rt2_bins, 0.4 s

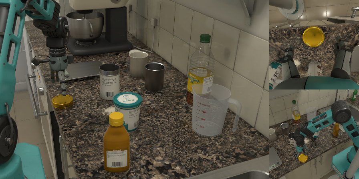R 265 402 77, 0 0 -100, 0 100 0, 106, tips 0 -61 122, 19 60 123, 0 60 123, -19 60 123. Camera 109 -703 611, 34 82 -45, 93 -37 2

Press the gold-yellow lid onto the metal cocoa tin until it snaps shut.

0 128 126 99 128 128 128 12 128 131 128 128 125 128 128 125 128 128 124 128
